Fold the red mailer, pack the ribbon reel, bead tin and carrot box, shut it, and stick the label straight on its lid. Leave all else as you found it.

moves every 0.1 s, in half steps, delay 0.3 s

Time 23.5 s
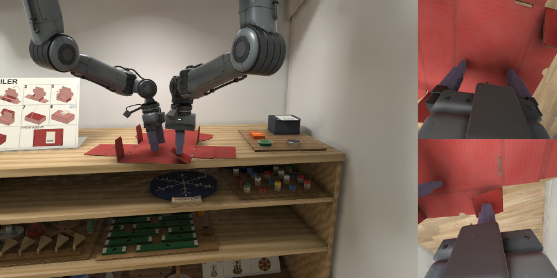C514 R478570496493600501600507499000e531492423 L457574528519598499494500400094e401491462

R499498486504464498500 L536532498499500488500
R499498486504464498500 L512534501
R501498486504464498500 L500528500
R503498486506464498500 L498522498
R501496486506466498500 L498522498
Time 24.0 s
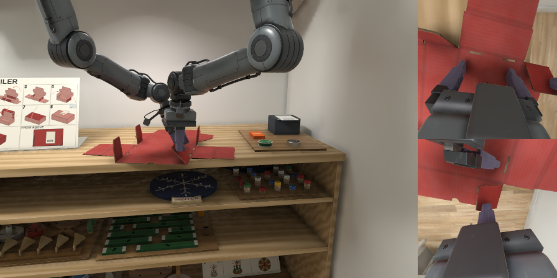C514 R478567492495600504595504531000e539491424 L480576527540592498495500400094e411489465

R501496486504464498500
R501496488504464498500e533496522
R501496486506464498500e536494526
R503496486506466496500e533494522
R501496484504466498500e527494520
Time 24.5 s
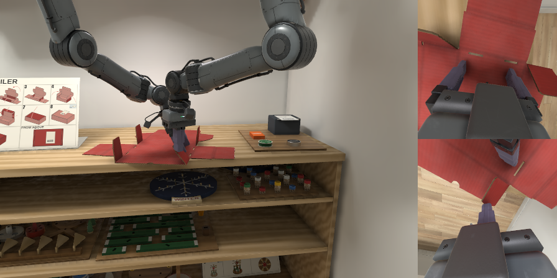C514 R478567488495600507579500561000e548489427 L480577527541591498495500400093e411489466

R505498488504464498500e527492520
R512502495506464498500e527490518
R518506497506464498500
R524506500506464498500
R528508500504466498500
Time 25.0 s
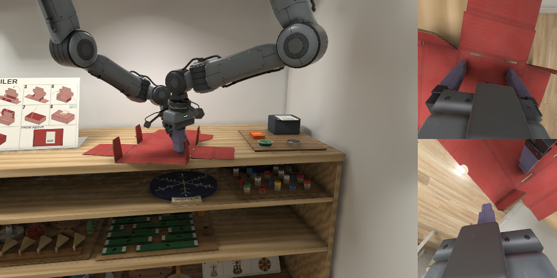C514 R478566484494599510554494584000e557487434 L480577527541591498495500400093e411489466

R528510502504466498500
R528510502506466496500
R524508502504472498500
R516504501502480500500
R508502501502490500500
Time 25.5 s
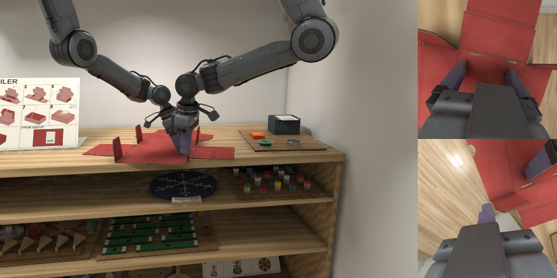C514 R484568484491599513523489597000e565484439 L480577527541591498495500400093e411489466

hold
hold
R487502509500504500500
R475502516500506500500
R483490523500506500500
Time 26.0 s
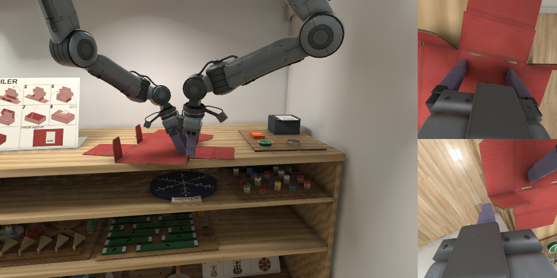C514 R488569484490598515507486599000e570481442 L480577527541591498495500400093e411489466

R498476530
R503468540
R505468548
R506474559
R508480567
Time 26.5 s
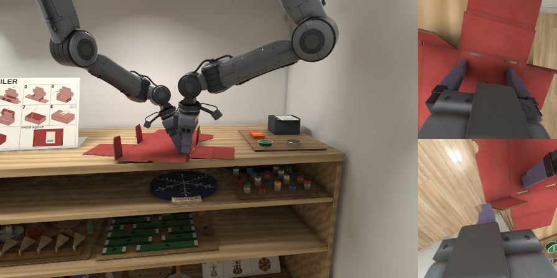C514 R484567487491599514510487599000e566484442 L480577528541591498495500400094e411489466

R510494571
R510506571
R510516561
R509520547
R507498522
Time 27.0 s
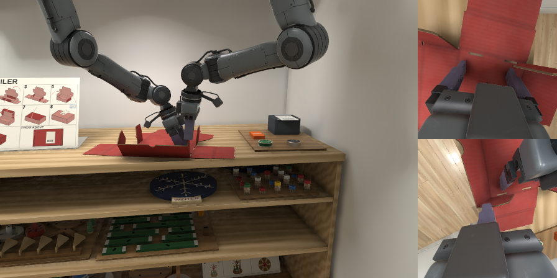C514 R485560502490598515510486599000e557488439 L480577528541591498495500400094e412488467

R506472506
R507452520
R513450545500500498500
R520466571
R522486594
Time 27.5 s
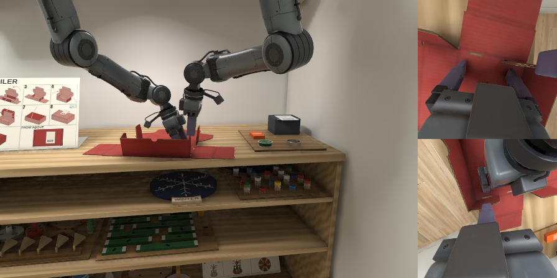C514 R486558512490598515510486599000e549491442 L480577528541591498495500400094e411489466

R521496606498500500500
R516500603496500500500
R508508603492498499500
R504514602490498499500
R500518602488500501500
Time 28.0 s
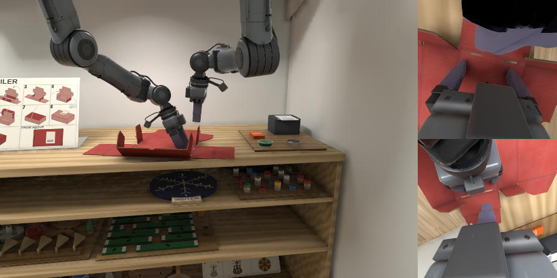C514 R491551533491599514510487599000e532494452 L480577528541591498495500400094e411489466

R498524594488500501500
R497542572490498501500
R501560542494500500500
R505566516
R504556500500500500500
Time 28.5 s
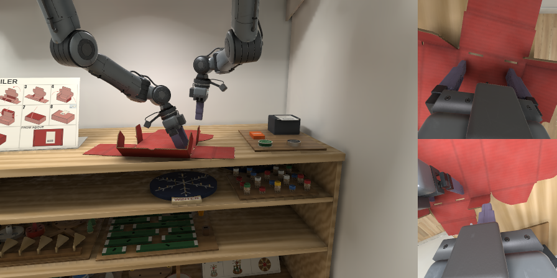C514 R491555561489599504509497600000e527484484 L480577528541591498495500400094e411489466

R502534494
R500512496
hold
R502502498
hold
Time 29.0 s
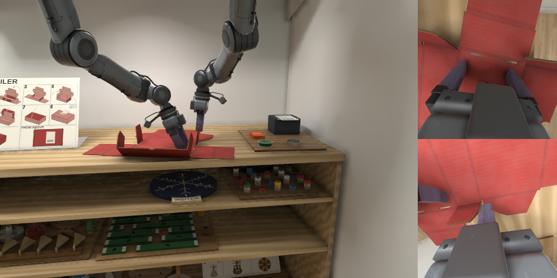C514 R491568567489599500509500600000e526477494 L480577528541591498495500400094e411488466

R502502496
R503504484
R502504470
R498492464
R498474466
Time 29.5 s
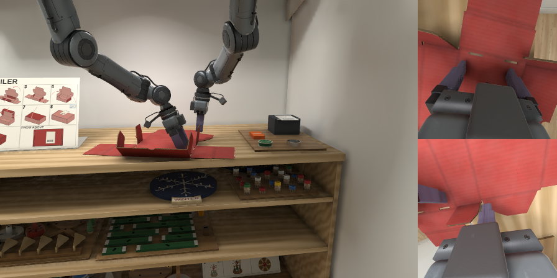C514 R492569567489599501509500600000e526478494 L480577528541591498495500400094e411488466

R499470456506500498500
R499472448516502497500
R500478440524502498500
R498486434530504496500
R494498430534504496500
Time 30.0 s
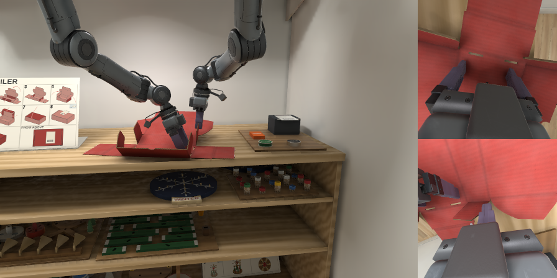C514 R491563558490599506509494599000e530484483 L480577528541591498495500400094e411489466

R493512427532502498500
R494528430520500499500
R496538440508500499500
R498532464
hold
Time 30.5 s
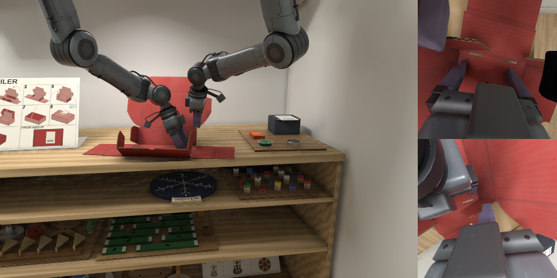C514 R490559542493593536512465593000e553487462 L480577528541591498495500400094e411488466

hold
L491498491500500502500
R504516502500500500500 L481472489500500506500
L461440490501502510500
L440424490503502516500
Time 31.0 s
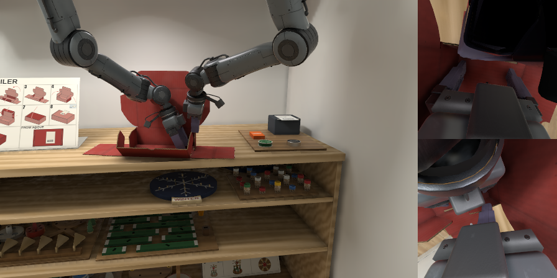C514 R489562536493592538512463592000e559485459 L480577528540591498495500400094e411488466

L429422488501502520500e497510456
L425426485501502522480
L413446483500502524500
L399470480502500526500e521506455
L393486477502500528500e511508445
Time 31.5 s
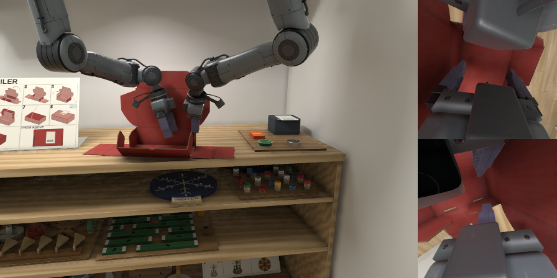C514 R489561536493592538512463592000e559485459 L466559525528596499494500400094e407492457

L391492473500502528500e495506446
L389496473500502528500e479504457
L394502471500502526500e462504466
L424522467501502518500e435504476
L460544467501500510500e412500490
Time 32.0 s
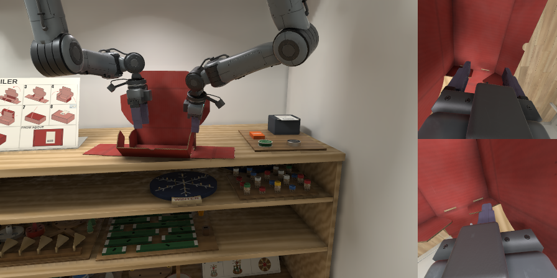C514 R489561536493592538512463592000e559485459 L439553519505600500492500400074e411494444

L482540493e431498518
L497524524
L505510544
L507508549
L505510548
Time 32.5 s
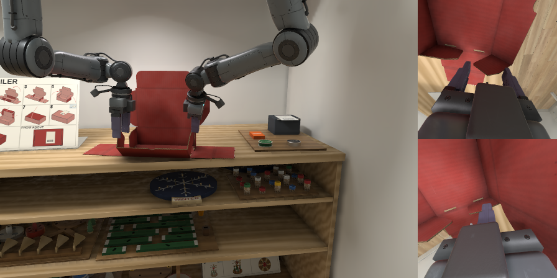C514 R489561536493592538512463592000e559485459 L425560514493600501491500400074e394494440

L503514544
L504524530
L501530512
L498530496
hold
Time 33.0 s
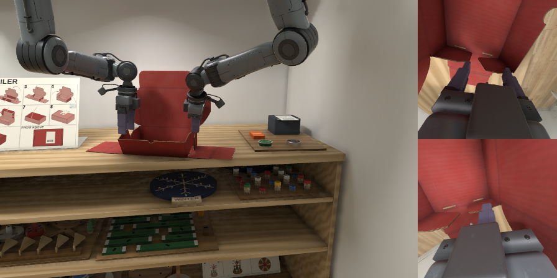C514 R489561537493592539512462592000e559485459 L426560527493600499491498400074e397493453

hold
R503504490 L497528510504510500500
R503488484498502500500 L498528532504518500500
R505472476498508500500 L493524524
R508464474498514500500
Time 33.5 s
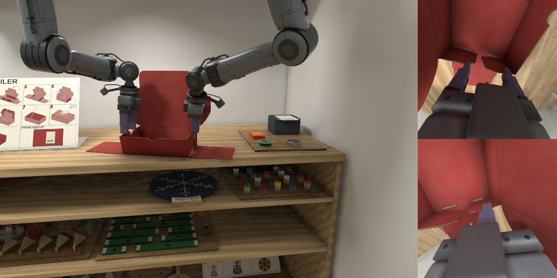C514 R489561537493592538512462592000e559485459 L427560530493600499491498400073e397492457

R517476477496524502500
R527490482496532502500 L500518494502502498500
R527498482494536502500
R529500482494536504500
R527502482494536504500
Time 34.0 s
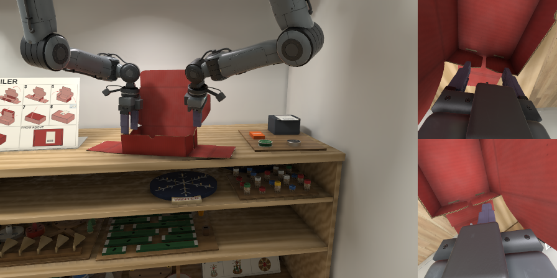C514 R492555531498593537525465590000e560486454 L427561535493600501484500401073e394490463

R531502482496536502500
R529502482496536502500
R529502482494536502500
R527500482494536504500
R529502482494538504500
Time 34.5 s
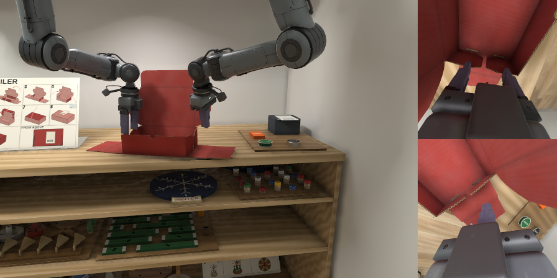C514 R500555526507595531556470578000e559487446 L426561535493600502484500401073e393490463

R535506484494536502500
R537508488494536502500
R541512489494536502500
R543514493496536502500
R547516493496536502500
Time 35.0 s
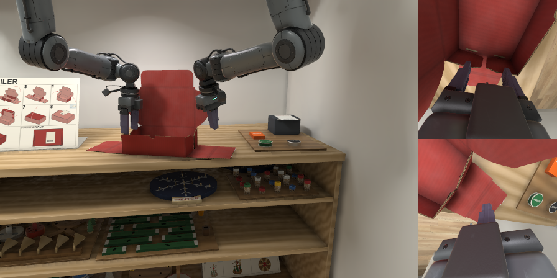C514 R509556522514597522580476555000e555488439 L426561535493600502484501401073e393490463

R547516493494536502500
R545516493494536504500
R542516495496536504500
R539522492494536502500
R533528492494536502500
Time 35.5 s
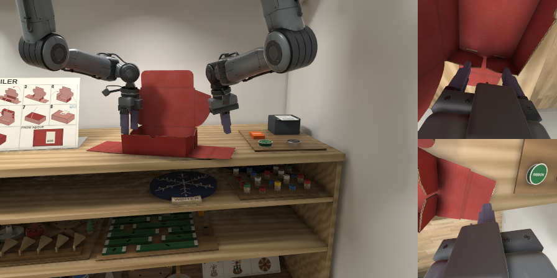C514 R520559520517598511595481525000e549490433 L426561535493600502484501401073e393490463

R520538495494536502500
R508546495496532502500
R502538496498524502500
R502526496498514500500
R500512498498506500500
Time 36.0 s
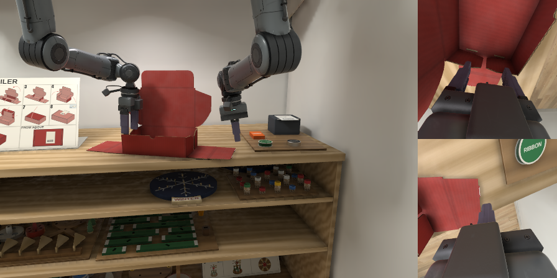C514 R529568519516599500598484492000e541492433 L426561535493600502484501401073e393490463

R500504498
hold
hold
hold
hold
hold
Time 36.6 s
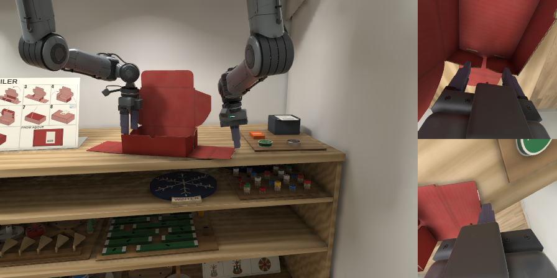C514 R529572519515599497597484483000e538493435 L426561535493600502484501401073e393490463

R502502498
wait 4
Re510498501
hold
Re516498505
hold
Re515498509
